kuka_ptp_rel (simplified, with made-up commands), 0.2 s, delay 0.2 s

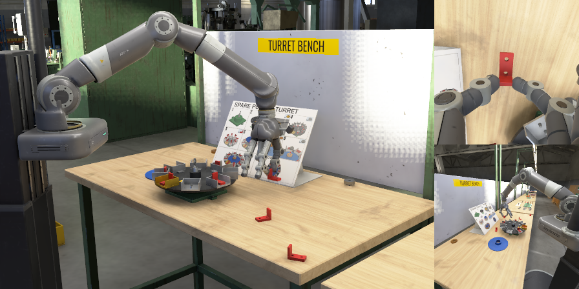R joints -29 56 -18 73 -3 61 122, 713 190 954, 4 -7 -100, -62 -79 3, 16, tips 0 -22 175, 30 104 172, 0 17 177, -30 102 173. Torso joints 861. Base. Camera 675 -1547 1450, -8 97 -23, 100 8 -3

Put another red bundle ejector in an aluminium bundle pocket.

PTP_REL {A1 0.77, A2 -6.15, A3 1.11, A4 9.05, A5 -0.97, A6 -4.91, A7 -6.53}
GRIP(1.2)
SET_ring({ring_x 0.0, ring_y -2.1, ring_z 0.8})
